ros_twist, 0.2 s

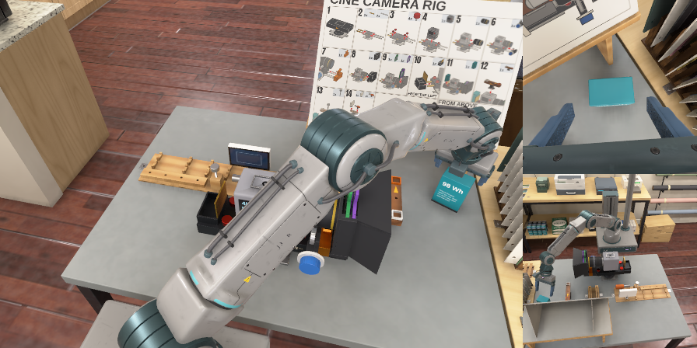R 631 -501 142, 44 -21 -87, -44 -90 0, 92. Base. Camera -112 -196 795, 68 18 -71, 23 -97 -2

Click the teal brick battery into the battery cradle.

twist: {linear: {x: 0.011, y: -0.022, z: -0.048}, angular: {x: -0.01, y: -0.01, z: -0.03}}
gripper: {position: 0.092}
cmd_vel: {linear: {x: 0.000, y: 0.000}, angular: {z: 0.00}}
